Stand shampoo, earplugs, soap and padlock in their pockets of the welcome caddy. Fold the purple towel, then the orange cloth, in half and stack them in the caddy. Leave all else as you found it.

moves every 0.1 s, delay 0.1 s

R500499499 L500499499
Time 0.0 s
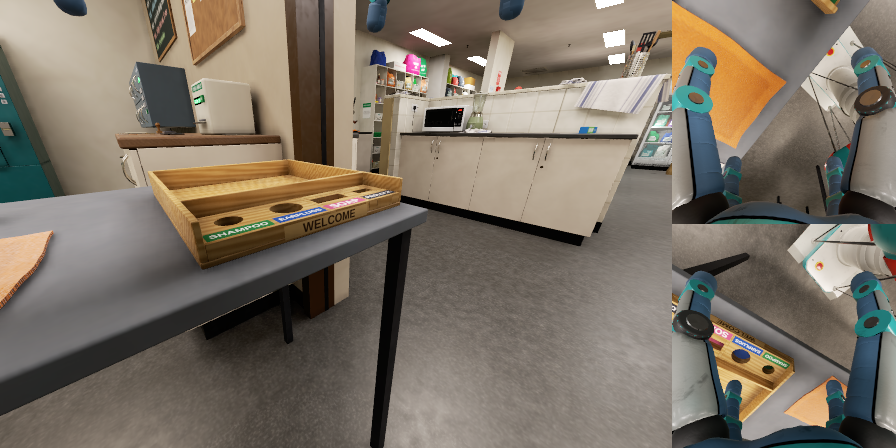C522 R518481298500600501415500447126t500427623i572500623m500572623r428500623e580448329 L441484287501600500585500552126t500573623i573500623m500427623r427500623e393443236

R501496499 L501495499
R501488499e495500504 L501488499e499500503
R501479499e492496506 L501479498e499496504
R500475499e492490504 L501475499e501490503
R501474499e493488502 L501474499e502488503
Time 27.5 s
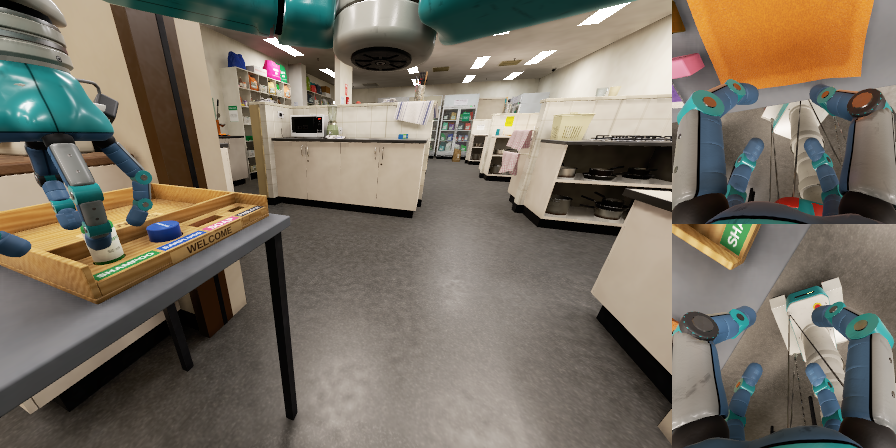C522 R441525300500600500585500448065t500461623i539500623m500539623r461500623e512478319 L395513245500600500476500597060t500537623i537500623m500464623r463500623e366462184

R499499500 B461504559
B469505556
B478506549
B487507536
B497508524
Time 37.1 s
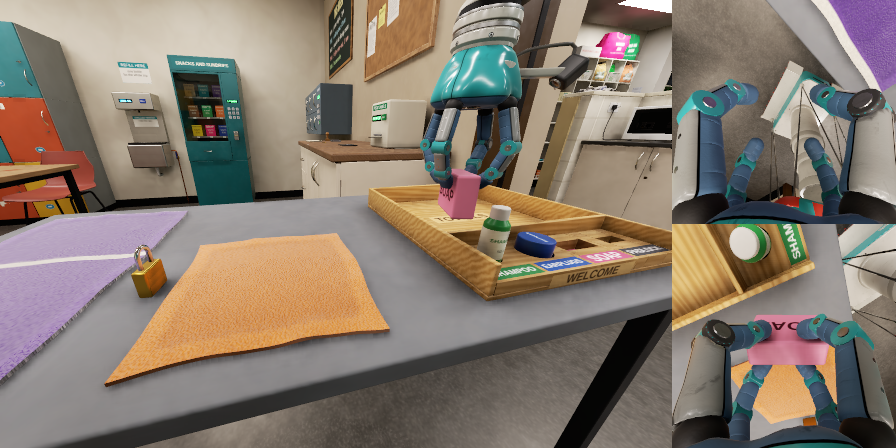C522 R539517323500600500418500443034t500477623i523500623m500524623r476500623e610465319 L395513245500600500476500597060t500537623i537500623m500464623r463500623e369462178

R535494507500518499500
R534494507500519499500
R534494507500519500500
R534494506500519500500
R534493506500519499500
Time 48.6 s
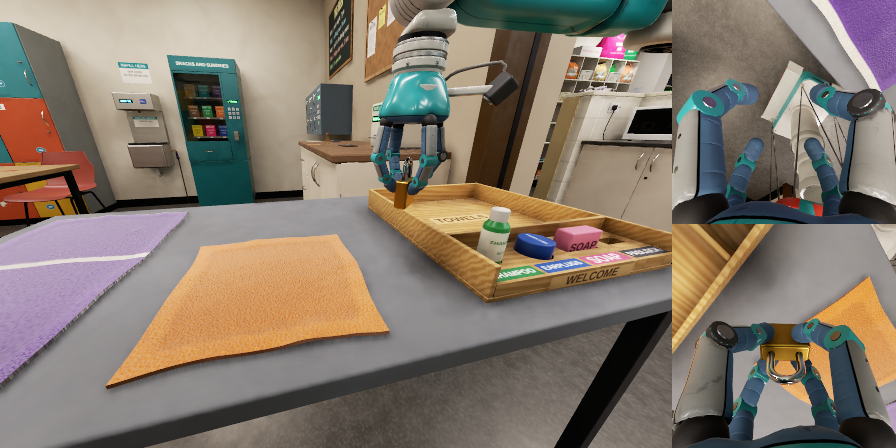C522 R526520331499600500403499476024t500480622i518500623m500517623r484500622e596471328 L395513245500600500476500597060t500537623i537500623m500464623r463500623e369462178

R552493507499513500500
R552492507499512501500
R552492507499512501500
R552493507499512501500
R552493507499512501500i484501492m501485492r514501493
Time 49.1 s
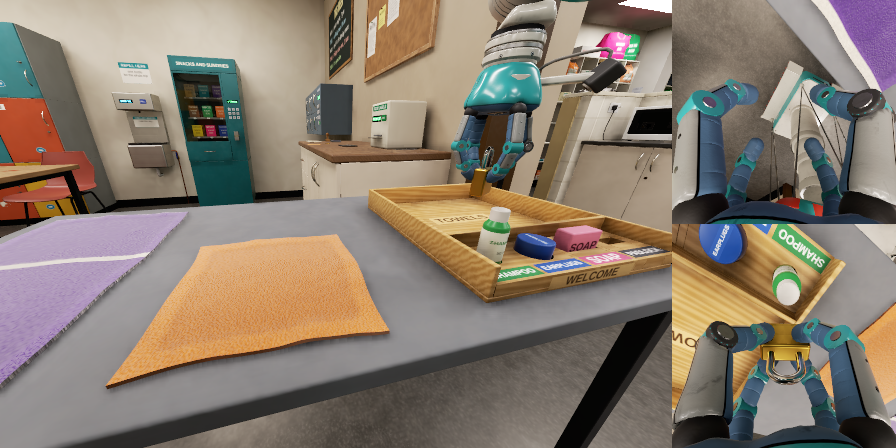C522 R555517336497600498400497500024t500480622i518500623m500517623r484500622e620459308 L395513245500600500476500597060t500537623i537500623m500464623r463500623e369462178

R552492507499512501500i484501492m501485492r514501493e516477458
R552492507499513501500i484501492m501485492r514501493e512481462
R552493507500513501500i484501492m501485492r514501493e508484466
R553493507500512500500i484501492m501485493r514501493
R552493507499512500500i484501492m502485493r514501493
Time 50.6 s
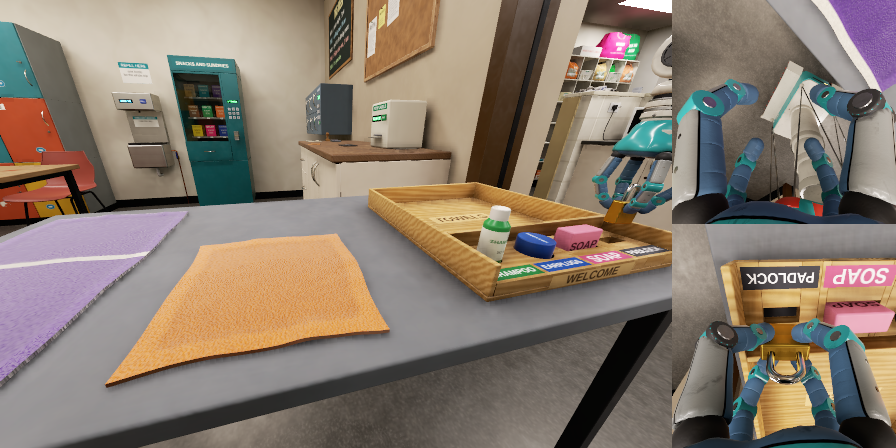C522 R620534346491600497414493551024t500480622i518500623m500517623r484500622e630446282 L395513245500600500476500597060t500537623i537500623m500464623r463500623e369462178

R499506499i483502491m502485492r514502493
Ri483502491m502485492r514502493
Ri483502491m502485492r514502493
Ri483502491m502485492r514502493
R501499500i483502491m502485492r514502493
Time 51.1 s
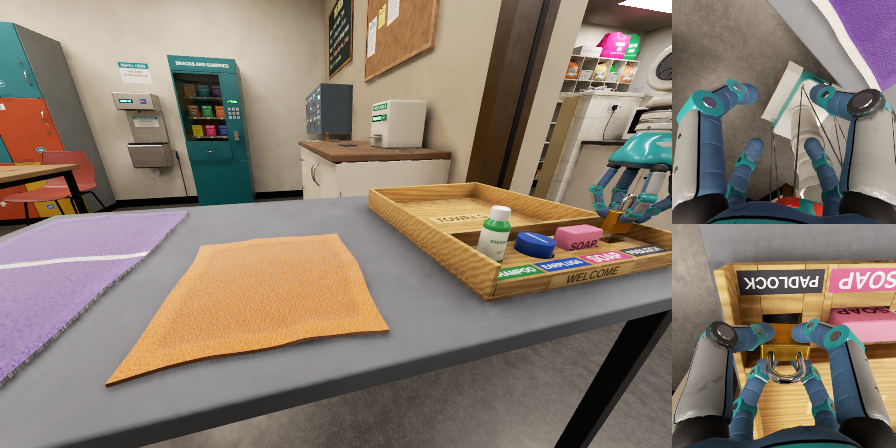C522 R620537345491600497414493551024t500480622i518500623m500517623r484500622e630447284 L395513245500600500476500597060t500537623i537500623m500464623r463500623e369462178

R501502499i483502491m502485492r514502493
R500505498500499501500i483502491m502485492r513502493
R500505499i483502492m502485493r513502493
R501504500i483502492m502485493r513502493
R502503500i483502492m502485493r513502493
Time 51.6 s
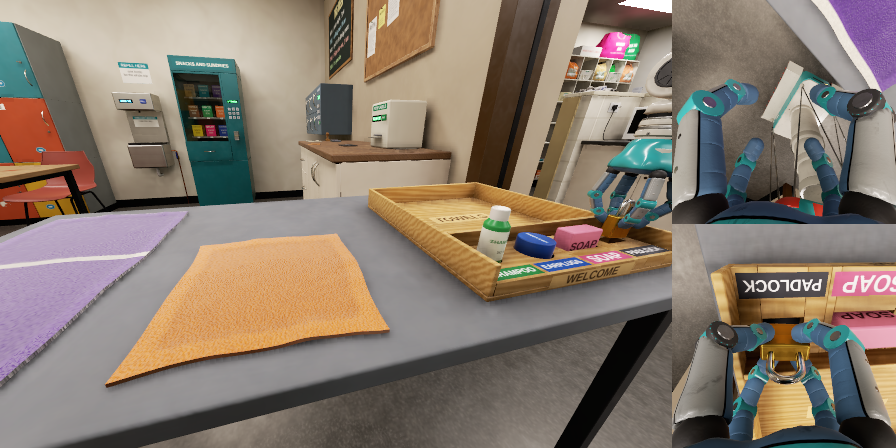C522 R620539345490599497414493550024t500480622i518500623m500517623r484500622e630448285 L395513245500600500476500597060t500537623i537500623m500464623r463500623e369462178

R502503500500500499500i483502491m502485492r513502493
R501504499500500498500i483502491m502485492r513502493
R499506499501500497500i483502491m502484492r513502493
R498508498501500495500i483502492m502485493r513502494
R498511498501500494500i483502491m502485492r513502494
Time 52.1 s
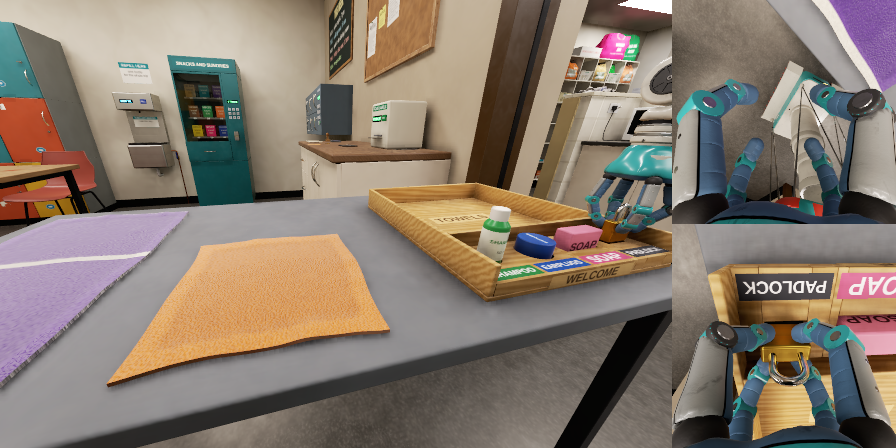C522 R620541345494600499414495550024t500481622i518500623m500517622r484500622e630448286 L395513245500600500476500597060t500537623i537500623m500464623r463500623e369462178

R499512499501500496500i483502491m502485492r513502494
R502510499500500497500i483502491m502484492r513502494
Ri483502491m502485493r513502494
Ri483502491m502485493r513502494
Rt500508497i483502491m502485493r513502494
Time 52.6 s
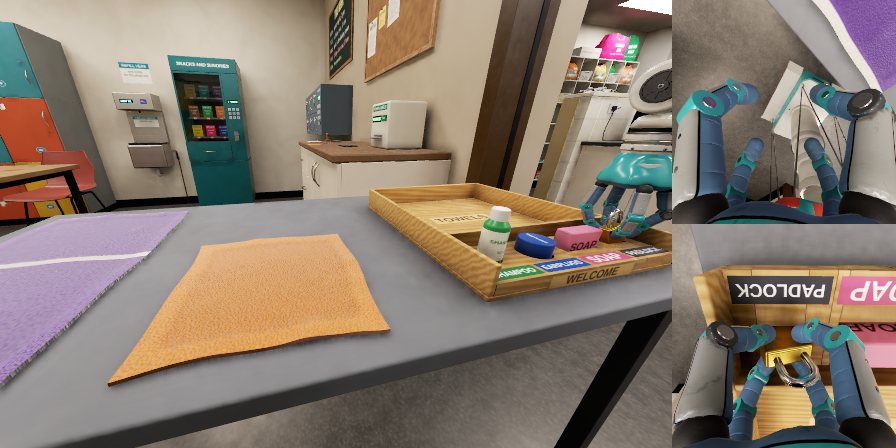C522 R619543345500600500413500550023t500481621i518500623m500517622r484500622e629448287 L395513245500600500476500597060t500537623i537500623m500464623r463500623e369462178

R504505500i483502491m502485493r513502494
Ri483502491m502485493r513502494
R502501499500500500500i483502491m502485492r513503494
R501497499500500501500i483503491m502484492r513503494
R501496499499500505500i483503491m502485493r513503494
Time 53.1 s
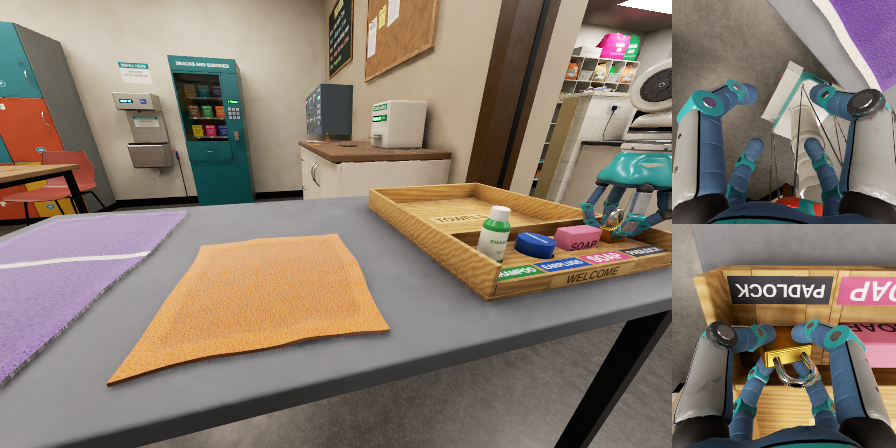C522 R619543345500600500413500550023t500481622i518500623m500517622r484500622e629448286 L395513245500600500476500597060t500537623i537500623m500464623r463500623e369462178

R501496499498499509500i483503491m502485493r513503494
R501497500497499510500i483503491m502485493r513503494
R502498500497499510500i483503491m502485493r513503494
R501497500498499507500i483503491m502485493r513503494
Ri483503492m502485493r514503494
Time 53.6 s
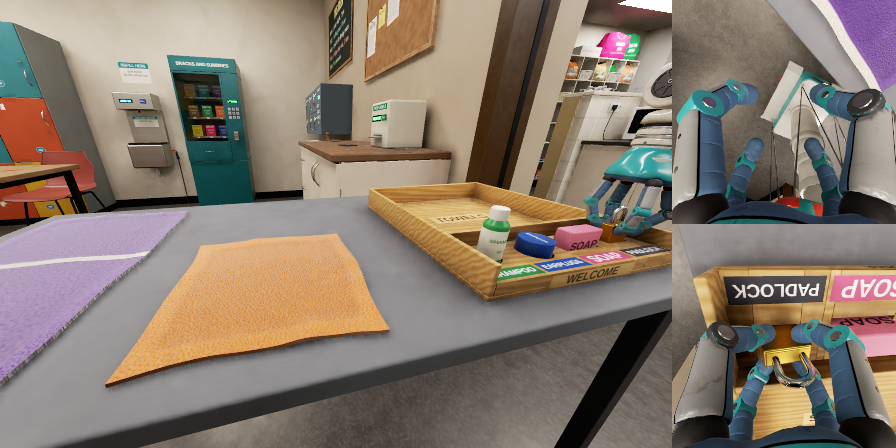C522 R619542345485599496414489549023t500481622i518500623m500517622r483500622e629449286 L395513245500600500476500597060t500537623i537500623m500464623r463500623e369462178

R500498499i483503492m502485493r514503494
Ri483503492m502485493r513503494
Ri483503491m502485493r513503493
R500499500i483503491m502485493r513503493
R500500500500500501500i483503491m502485493r513503493
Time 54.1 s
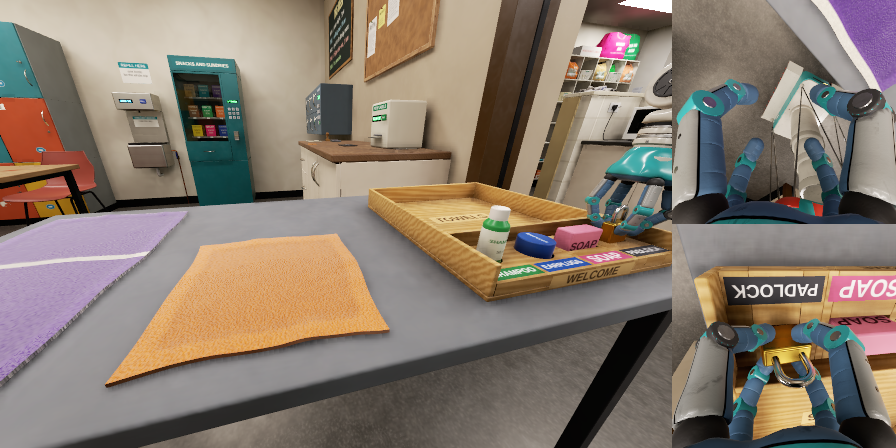C522 R619542345484599495413488549023t500481622i518500623m500517622r484500622e630449286 L395513245500600500476500597060t500537623i537500623m500464623r463500623e369462178

R500501500i483503491m502485493r513503494
R500502500500500501500i483503491m502485493r513503494
R501504500500500502500i483503491m502485493r513503494
R501504500499500502500i483503491m502485493r513503494
R501503500t500508497i483503491m502485493r513503494
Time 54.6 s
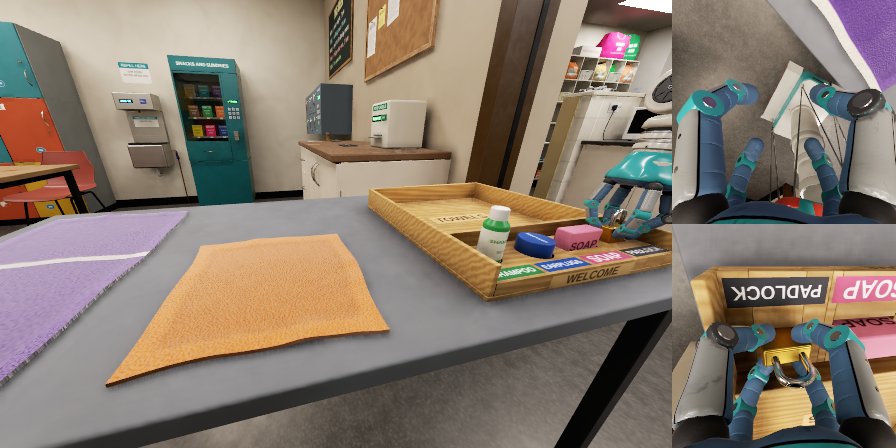C522 R619544345481598495414486549023t500481622i518500623m500517623r484500622e629451288 L395513245500600500476500597060t500537623i537500623m500464623r463500623e369462178

R501502499500500501500i483503491m502485493r513504494
Ri483503491m502485493r513504494
Ri483504491m502485492r514504493
Ri483504491m502485492r514504493
Ri483504491m502485492r514504493
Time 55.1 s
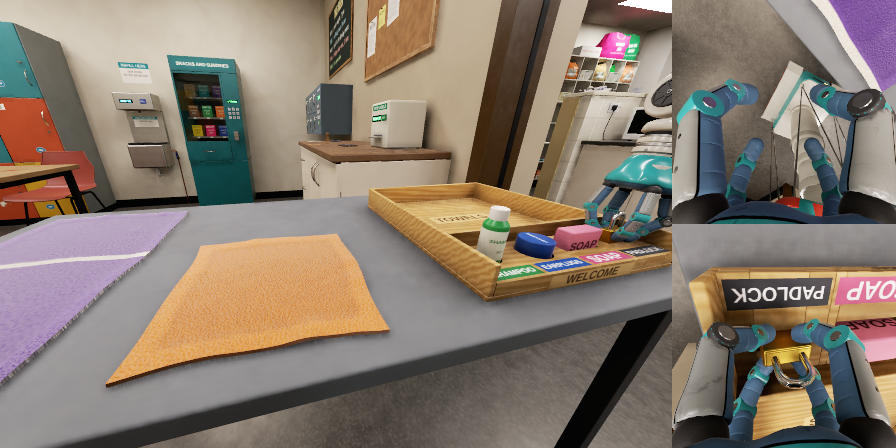C522 R619545345480598495414485549023t500481622i518500623m500517622r483500623e630451288 L395513245500600500476500597060t500537623i537500623m500464623r463500623e369462178

R500500499t500505497i487503494m502489495r510503495
R500501500t500502499i495501498m501496498r504501498
Rt500499500i501500500m500501500r499500500
R500499500t500498500i502500500m500502500r498500500
R500495499500500500500t500496501i503500500m500503500r497500501
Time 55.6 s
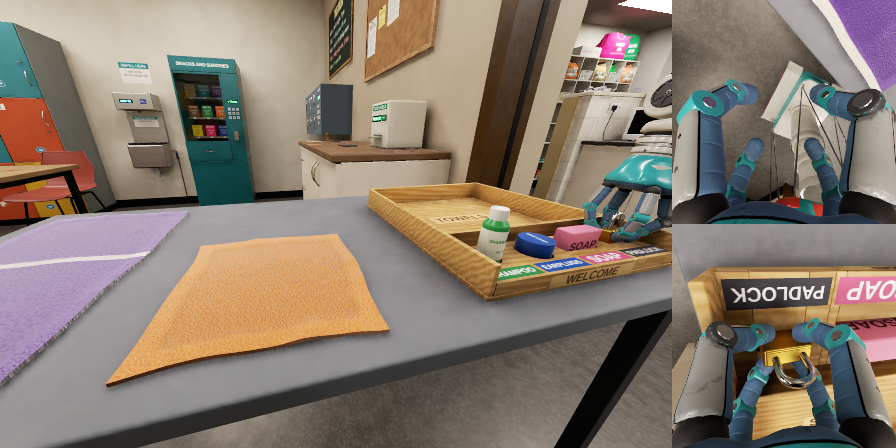C522 R619545345480598495414486549027t500480622i520500623m500519623r482500622e630451288 L395513245500600500476500597060t500537623i537500623m500464623r463500623e369462178

R500484499501500497500t500495500i504500499m500504499r495500500
R500472500502500494500t500488501i512500500m500512500r486500500
R498468500502497492500t500490500
R497471500503493492500t500495500i508500500r491500500
R497478500503489492500t500499500i503500500m500503500
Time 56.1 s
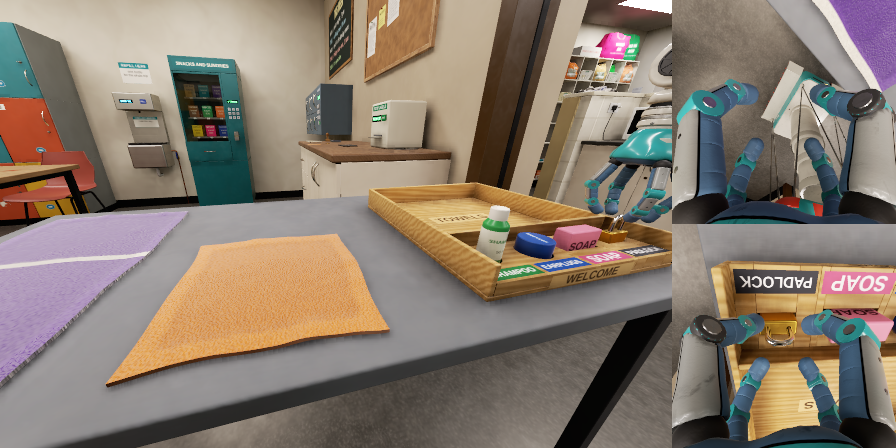C522 R619533345491600498411493544050t500468623i531500623m500531623r469500623e630446282 L395513245500600500476500597060t500537623i537500623m500464623r463500623e369462178

R497485499502486494500m500501500
R498490499502487496500
R498493500501491497500
R499496500501495498500
hold
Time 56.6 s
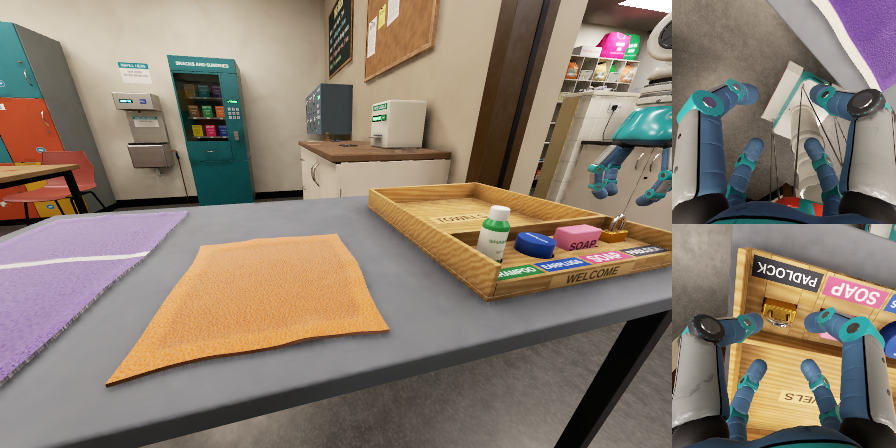C522 R618528345500600500403500526050t500468623i531500623m500531623r468500623e629444280 L395513245500600500476500597060t500537623i537500623m500464623r463500623e369462178

R500499499500500500500
hold
Lr499500500
Lt500505502i509500501m500495502r492500501
R501499500 Lt500517503i525500501m500483503r474500501
Lt500525502i543500495m500471502r455500494
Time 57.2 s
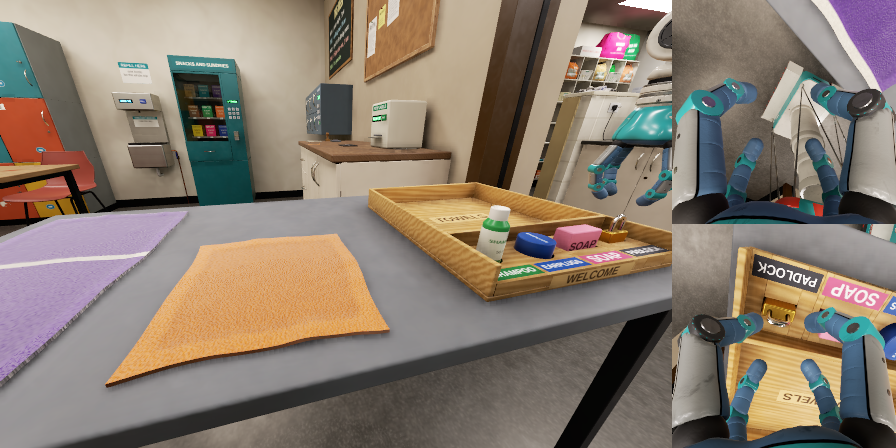C522 R618528345500600500403500526050t500468623i532500623m500531623r468500623e629444280 L395513245500600500476500597065t500540624i541500624m500461624r460500624e369462178

Lt500528498i549500486m500470498r449500485
Li531500489m500479497r464500485
Lt500512497i516500491m500489497r484500490
Li508500493r493500494
Li507500494
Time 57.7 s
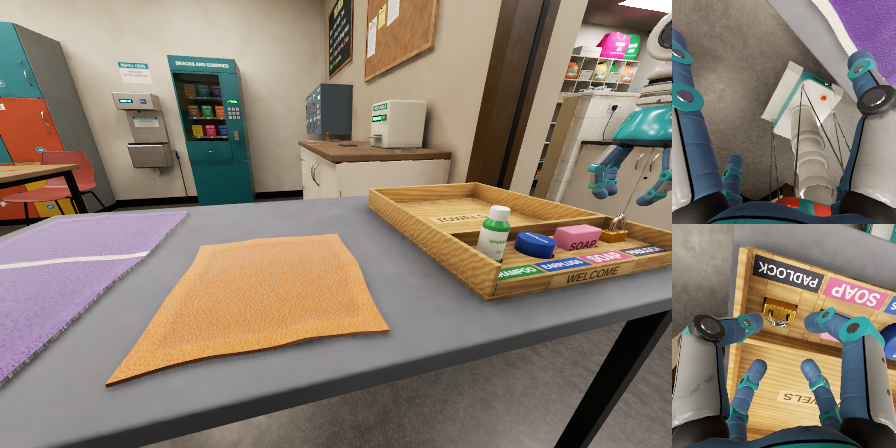C522 R618528345500600500403500526050t500468623i532500623m500531623r468500623e629444280 L395513245500600500476500597126t500572623i591500613m500428623r407500611e369462178

Ri501500500
Rt500494502i509500502m500506502r490500503 Lr499500499
Rt500481504i528500503m500519504r470500502
Rt500470503i552500493m500532502r454500496
Rt500467498i548500489m500534498r452500488
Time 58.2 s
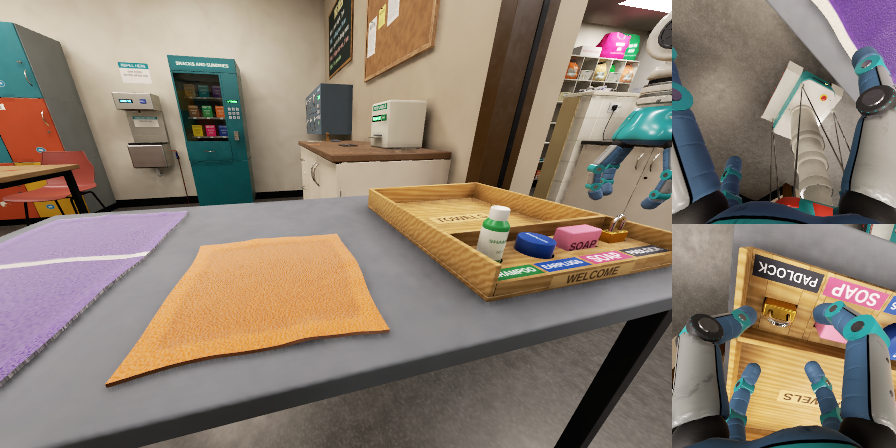C522 R618528345500600500403500526084t500451627i557500626m500548627r443500626e629444280 L395513245500600500476500597126t500573623i596500609m500428623r404500609e369462178

Ri538500483m500525496r462500484
Rt500487497
Rt500495499i511500492r489500491
hold
R499497499t500505500m500496500 L500499502t500495500m500504500
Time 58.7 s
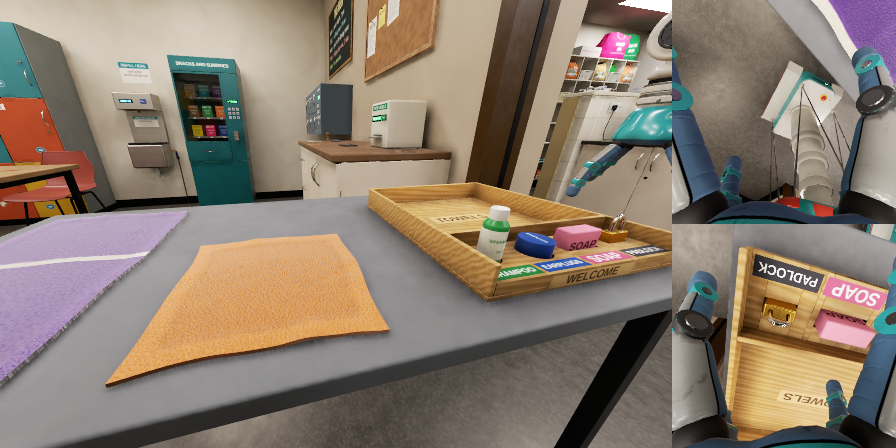C522 R618528345500600500403500526126t500427623i596500609m500572623r406500611e629444280 L395513245500600500476500597126t500573623i596500609m500428623r404500608e369462178

R495485499t500512500m500488500e502500495 L497504512500501500500t500487500m500512500
R490474499500499500500t500512500m500488500 L493510525t500487500m500512500
R478476497500495500500t500510499m500489499 L490516536500502500500t500489500m500511500
R466484494500490500500t500507500m500489500 L489519543500503500500t500493500m500511500
R458492493500485500500t500505500m500489500 L488520546t500495500m500511500
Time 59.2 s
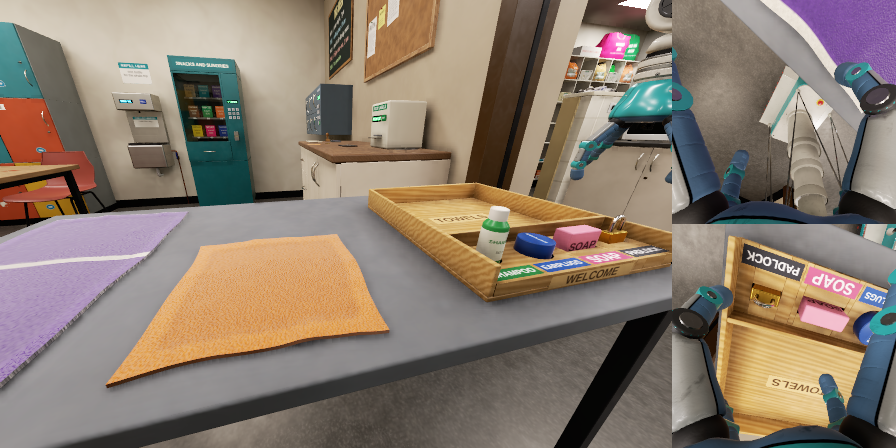C522 R608519343500600500402500519101t500442623i596500609m500557623r407500612e630443277 L391519260500600500479501598101t500557623i596500609m500443624r404500608e368468192

R453499492499483500500t500505500m500488500 L488520546501502501500t500496500m500511500
R450504492500483500500t500506500m500488500 L489519546501503501500t500495500m500511500
R448506491500483501500t500507500m500488500 L489519546500503500500t500493500m500511500
R448506491500483501500t500508500m500488500 L488519546500502500500t500492500m500511500
R448506491500483500500t500508500m500495500 L487519545501502501500t500492500m500510500
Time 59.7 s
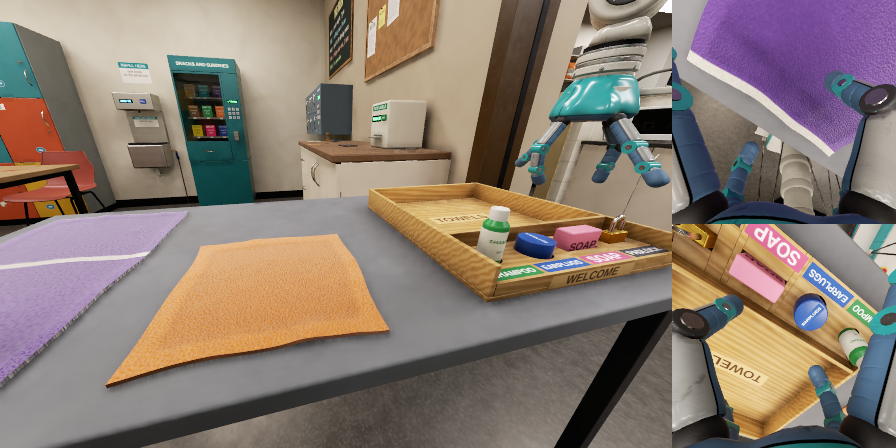C522 R584520339500600500401500489078t500450623i596500609m500541623r407500612e629446284 L384530283501600499483501599079t500549623i596500609m500458624r404500608e371476211

R448506491500483500500t500508500m500495500 L488518545501503501500t500492500m500506500
R448507491499484501500t500509500m500497500 L489517544t500491500m500504500
R448507492499484501500t500501499m500496499 L490514536501502501500t500499500m500504499
R448506492500483501500t500505499i499500501m500489498r498500498 L492509526t500495499i498500502m500510497r502500502
R448506491500483501500t500505500i500500499m500499500r496500497 L496504513t500495500i501500500m500501500r499500500
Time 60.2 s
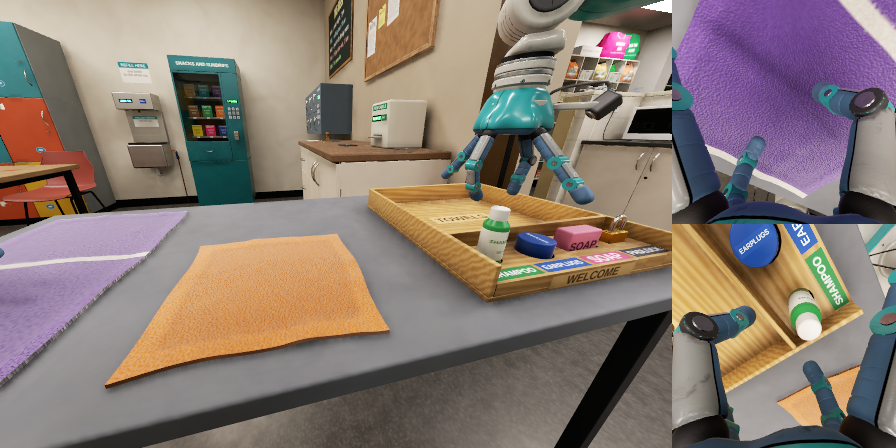C522 R554524334500600500409500458061t500460623i596500609m500534623r407500612e622458305 L378540306501600500488500599060t500540623i596500608m500466623r404500608e383482233

R449506491500484500500t500505500e463524540 Lt500495500
R448506491500484500500t500501500m500502500 Lt500499500m500498501
R448506491500484501500t500502500i503500497m500502500 Lt500498500m500498500
R448507491500484501500i503500497
R448506491500483501500r498500498
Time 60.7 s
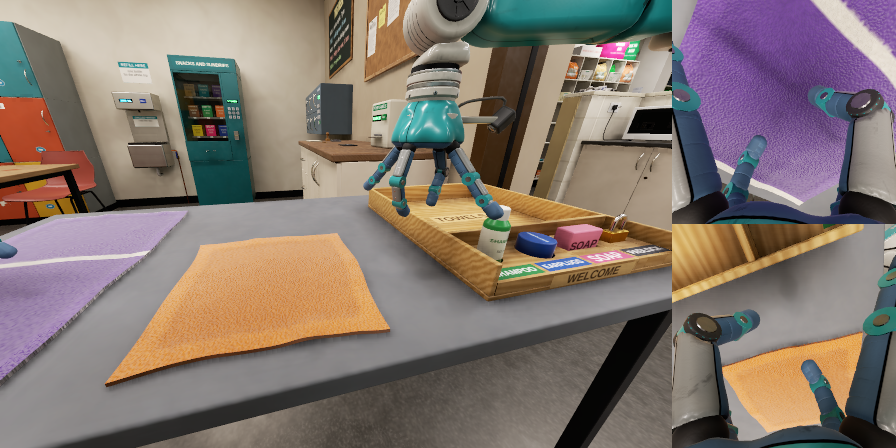C522 R522529329500600500429500430054t500466623i594500611m500533623r405500610e595474329 L377540308500600500487500599054t500534623i595500609m500467623r405500609e386483236

R448506491500483501500
R448506491500483500500
R448506491500484500500
R448506491500484501500
R448506491500483501500
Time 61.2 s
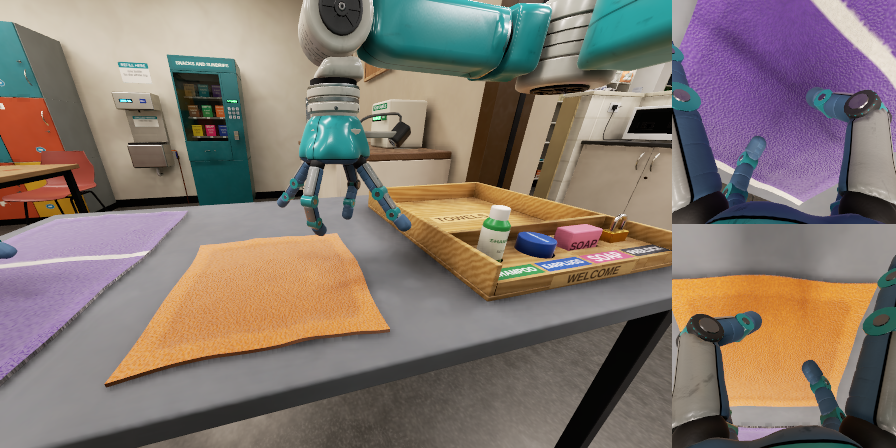C522 R496532325501600499451500413053t500467623i593500611m500533623r406500610e571481335 L377540308500600500487500599053t500533623i595500609m500467623r405500609e386483236

R448506491501483501500e448504497
R448506491501484501500
R448506491500484501500
R448506492500483501500
R448506492500483501500
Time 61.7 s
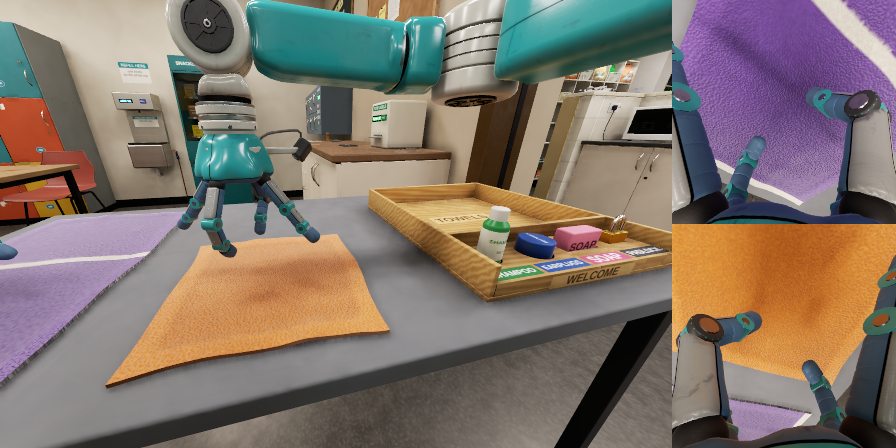C522 R464537320500600500485500401053t500467623i593500611m500533623r406500610e536485331 L377541308500600500487500599053t500533623i595500609m500467623r405500609e386483236

R448506491500484501500
R450505491501485501500
R459504493501487501500
R470503495500490501500
R485501498
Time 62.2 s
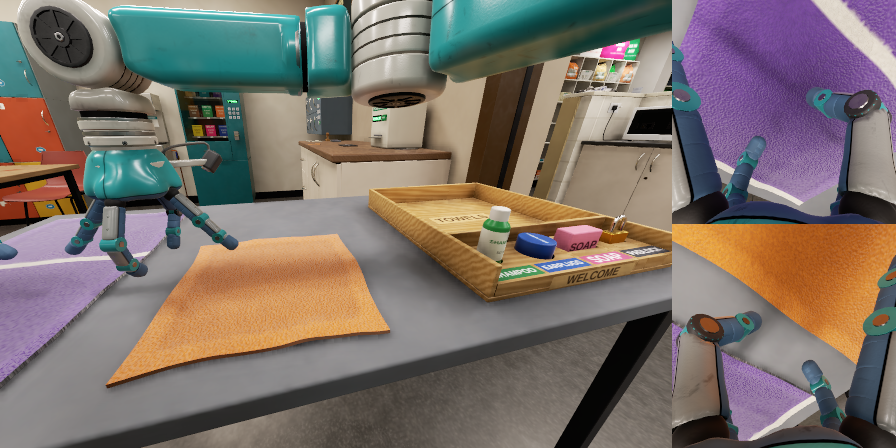C522 R441540316500600500510500400053t500467623i593500611m500533623r406500610e516486320 L377541308500600500487500599053t500533623i595500609m500467623r405500609e386483236

R496499499
hold
hold
B501500500
B509500504
B523500509
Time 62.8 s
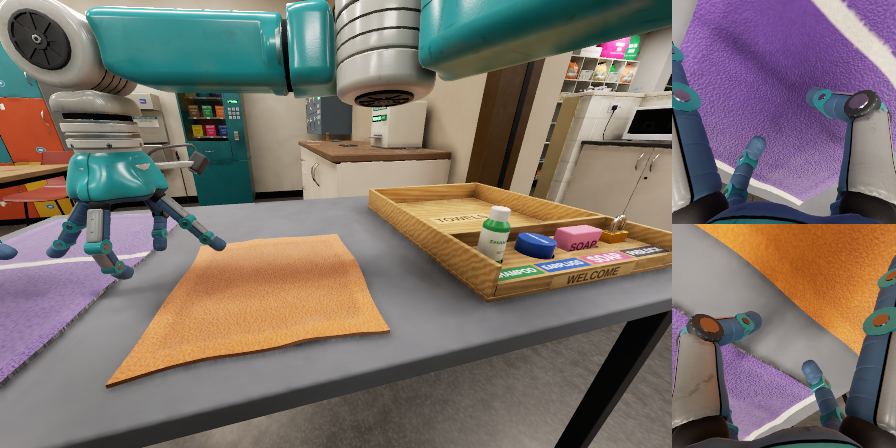C522 R439540316500600500512500401053t500467623i593500611m500533623r406500610e512486317 L377541308500600500487500599053t500533623i595500609m500467623r405500609e386483236

B537501515
B547501519
B551502519
B549503516
B541503509
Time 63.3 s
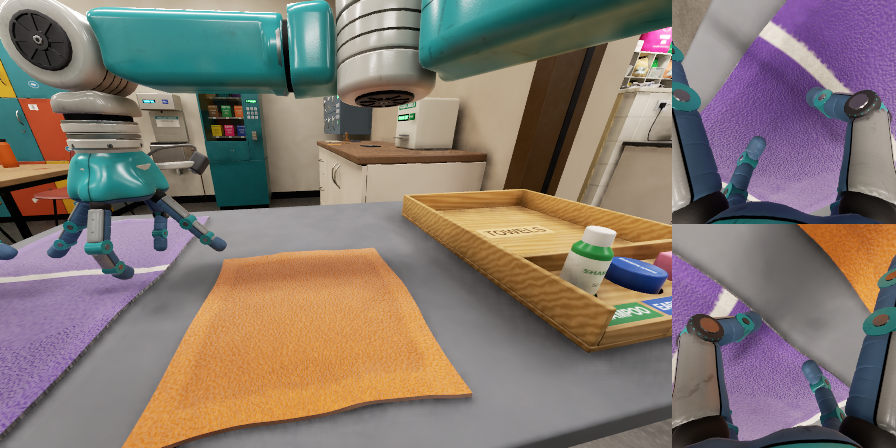C522 R439541316500600499512500401053t500467623i593500611m500533623r406500610e510486318 L377541308500600500487500599053t500533623i595500609m500467623r405500609e385483237

R501498498 B527504499
B512504491
hold
hold
hold
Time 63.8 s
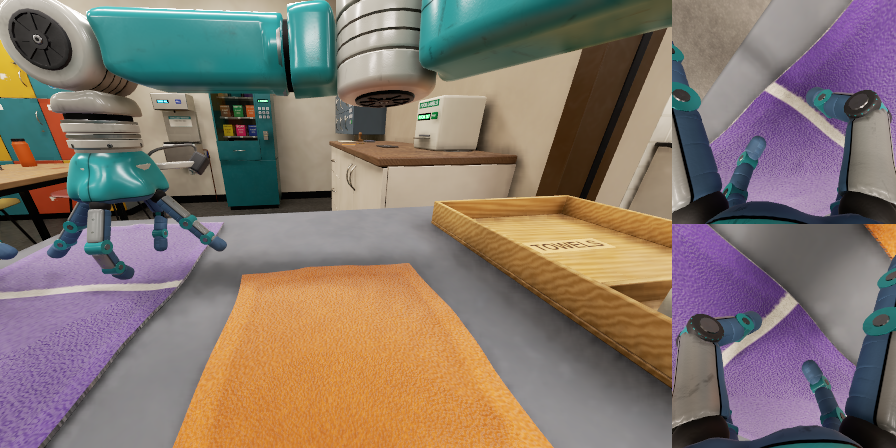C522 R439540315500600500512500401053t500467623i593500611m500533623r406500610e512486317 L378540308500600500487500599053t500533623i595500609m500467623r405500609e386483236

hold
hold
hold
hold
hold
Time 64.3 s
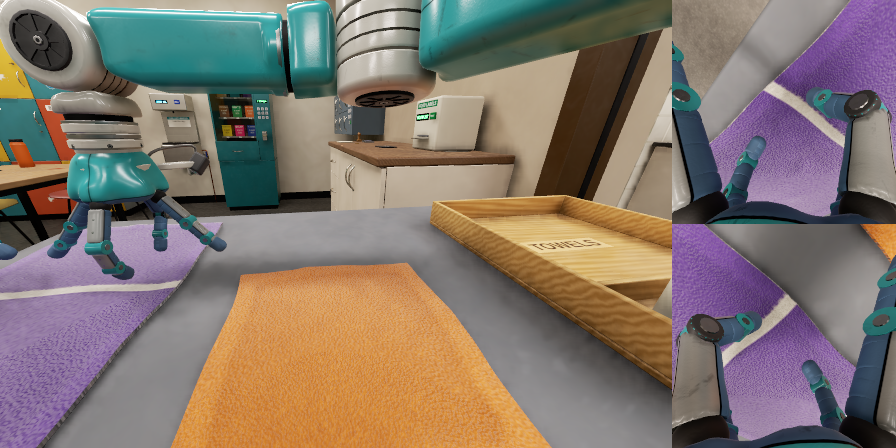C522 R439541316500600500512500401053t500467623i593500611m500533623r406500610e512486317 L377541308500600500487500599053t500533623i595500609m500467623r405500609e386483236

R501506501 L502508497 B500500500
R501515503 L503517494
R501520502 L502522494
R501520502501499500500 L501522497
R501517501 L502518498
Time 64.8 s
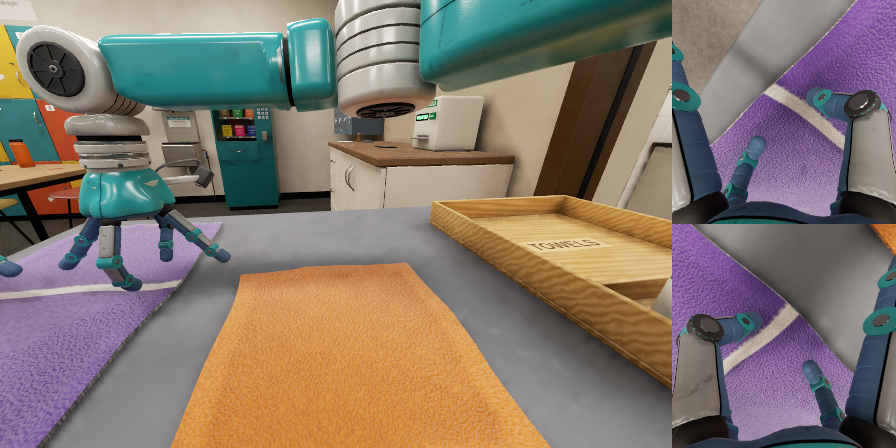C522 R439546317500600500512500401053t500467623i593500611m500533623r406500610e512489316 L378547306500600500487500599053t500533623i595500609m500467623r405500609e385486235

R501512500 L501512498
R501505499 L501506499
hold
Rm500501501 L501505499499500500500m500499501
L501505499t500501501
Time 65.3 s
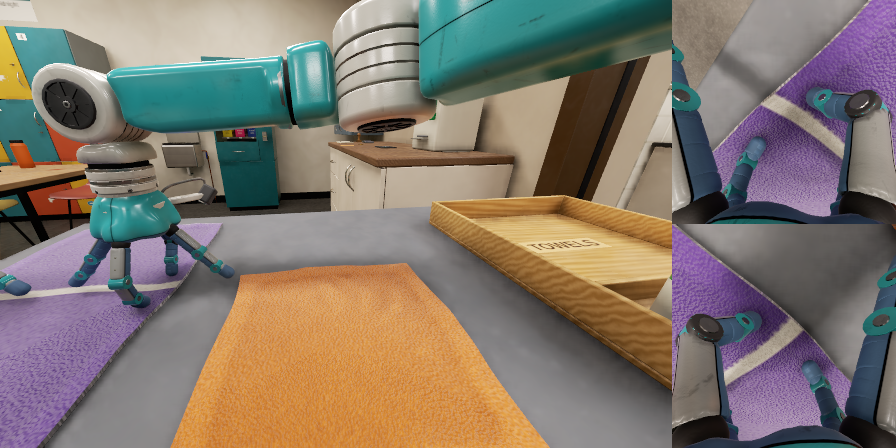C522 R439552317500600501513501401054t500466623i593500611m500533623r406500610e511492315 L378552306500600501487499599053t500533623i595500609m500467622r405500609e386489235

Rt500503501i503500497m500497501 Lt500497500i501500499m500502501r499500499
R500501499t500504500m500496500 L501503499t500496500m500503501
R500500500t500505500m500495500 L501501499m500504501
Rt500506500 Lt500495500
Rm500495500 Lt500500499m500505500
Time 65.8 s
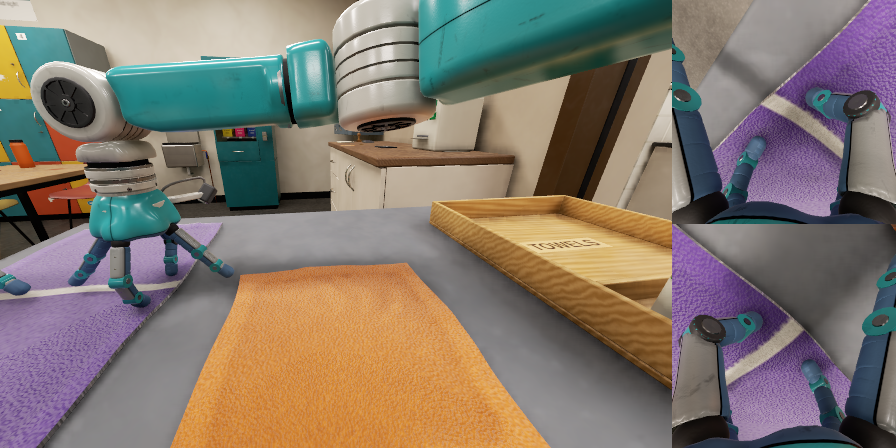C522 R439551317500600501513501401050t500468623i593500612m500532623r406500610e511492315 L378552306500600500487500599053t500533623i595500610m500467623r405500610e386489235

Rt500501500m500495500 Lt500501500
R501501498m500494500 Lm500506500
hold
Rm500494499 Lm500501500
Rt500502499m500493499 Lt500495499i501500499m500507498r499500499
